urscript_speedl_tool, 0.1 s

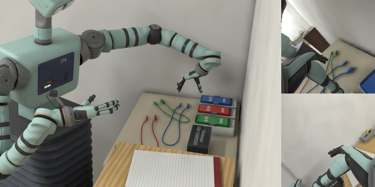R -107 624 1257, 58 -10 80, 80 -5 -59, 81, tips 13 -10 103, 18 89 104, 3 90 105. L 248 837 1813, 7 99 10, 96 -4 -26, 81, tips 13 10 103, 18 -89 104, 3 -90 105. Base. Camera 955, 1 43 90, 100 -2 0

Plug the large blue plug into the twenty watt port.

speedl(in_tool([0.000, 0.000, 0.000, 0.00, 0.00, 0.00]), a=5) # right
rq_move(0) # right
set_thumb([0.000, 0.000, 0.000]) # right
set_index([0.000, 0.000, 0.000]) # right
set_middle([0.000, 0.000, 0.000]) # right
speedl(in_tool([0.055, -0.031, -0.015, 0.06, 0.17, -0.09]), a=5) # left
rq_move(0) # left
set_thumb([0.000, 0.000, 0.000]) # left
set_index([0.000, 0.000, 0.000]) # left
set_middle([0.000, 0.000, 0.000]) # left
set_base([0.000, 0.000, 0.00])
